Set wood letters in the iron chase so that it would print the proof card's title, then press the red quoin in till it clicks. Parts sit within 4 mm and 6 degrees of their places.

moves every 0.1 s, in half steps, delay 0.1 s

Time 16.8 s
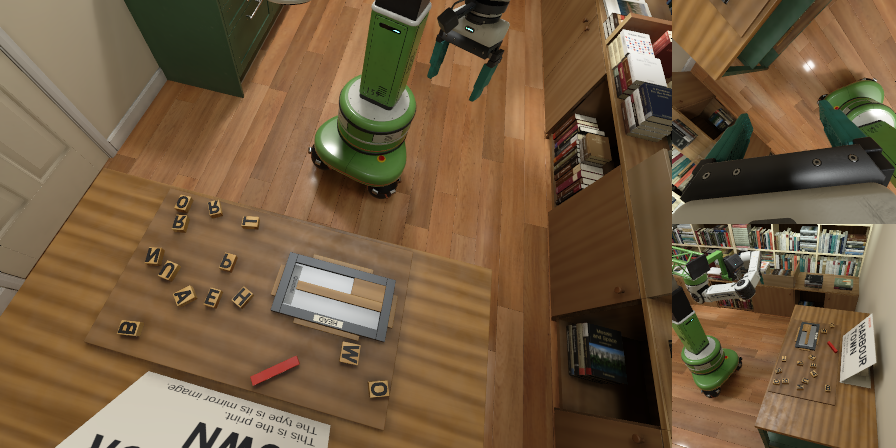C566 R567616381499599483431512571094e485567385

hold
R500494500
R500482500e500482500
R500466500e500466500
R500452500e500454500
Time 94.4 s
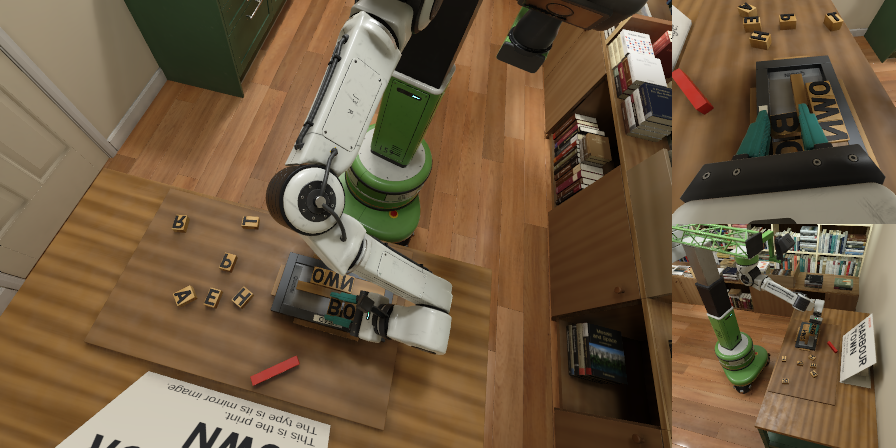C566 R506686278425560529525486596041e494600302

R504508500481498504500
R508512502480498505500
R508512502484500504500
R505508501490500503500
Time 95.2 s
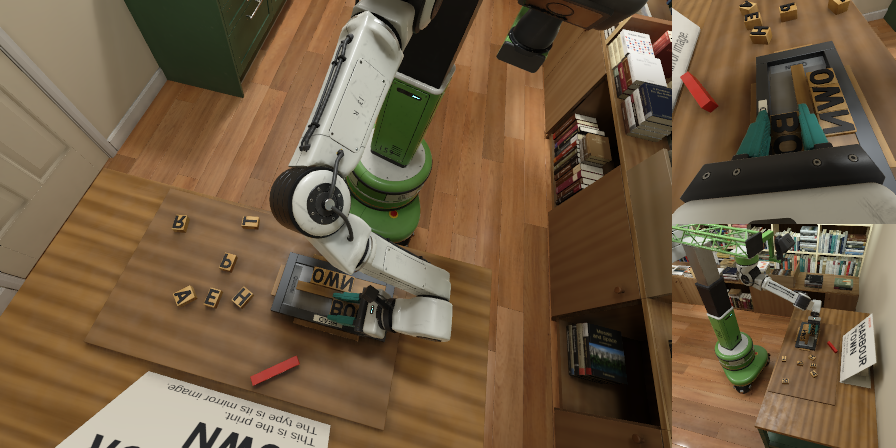C566 R508689279423561520525500597041e495600302

R500500500500500500510
R500500500500500500509
hold
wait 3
R501488502e498488497
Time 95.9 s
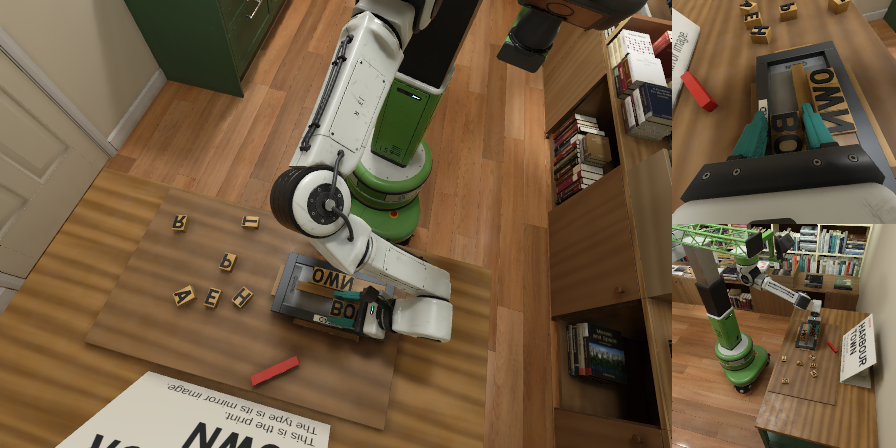C566 R508689279423561520525500597050e495600302

R501468502e493472492
R482456501e474462499
R447458505500498500500
R415468509
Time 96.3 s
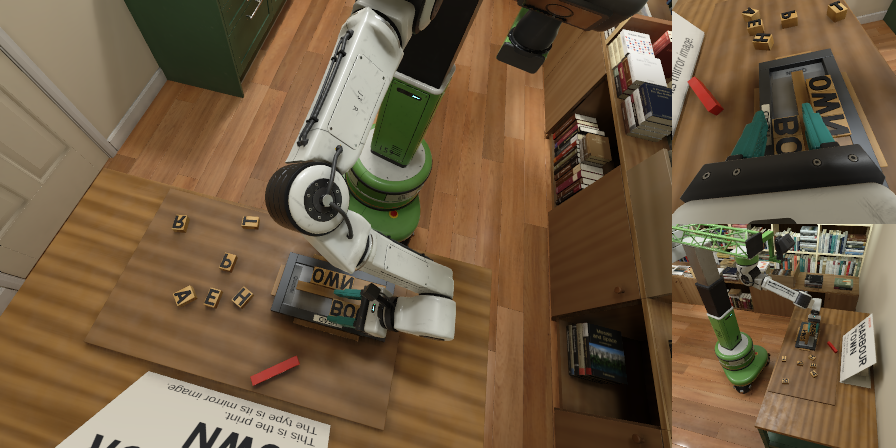C566 R506683279423561520525500597050e490594302

R398478515500496500500
R391484519501494502500
R389488524501494502500e430464542
R391490528e434462545
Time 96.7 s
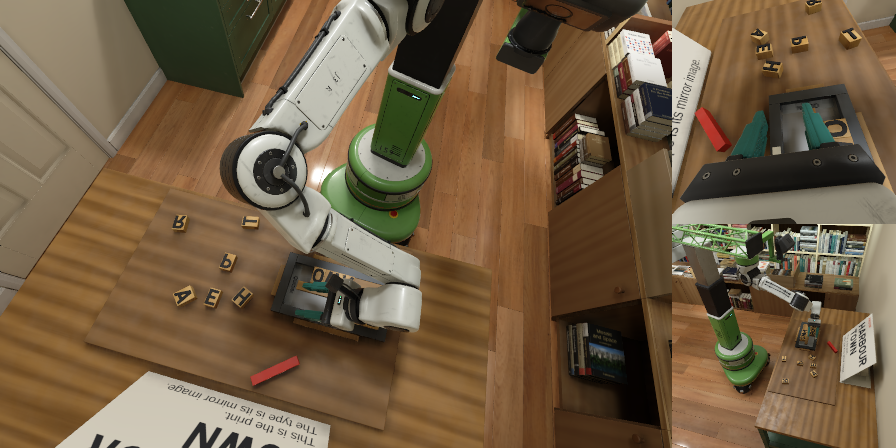C566 R487679281422561517522500598050e478588308

R393492534500496500500e436462548
R395496542500494500500e439466551
R398496547500494500500e433484568
R401498552501494502500e429500585
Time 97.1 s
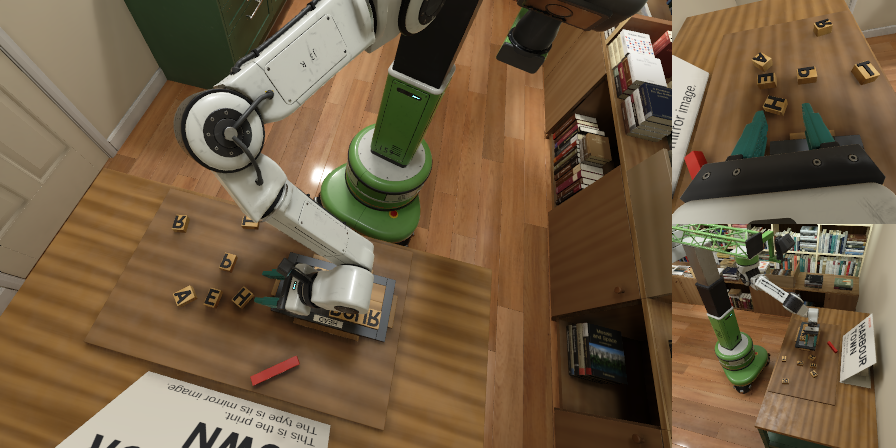C566 R462677289422560514518500598050e461580322

R404500557501494502500e427512602
R408500564498494501500e430522616
R411500570498494501500e440522620
R416502576501494502500e450526626
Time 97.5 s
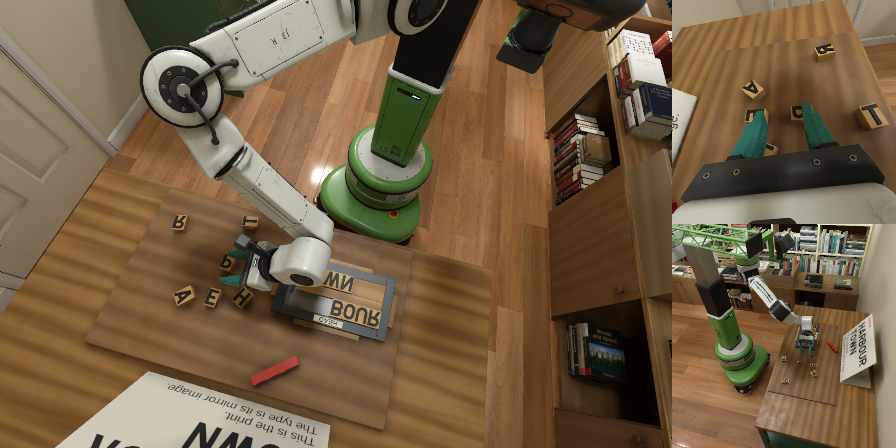C566 R442677302421560511514500599050e446583345

R422504577501494502500e458530637
R426508584500494500500e470534644
R428508587498494501500e482532646
R435512583e496534638
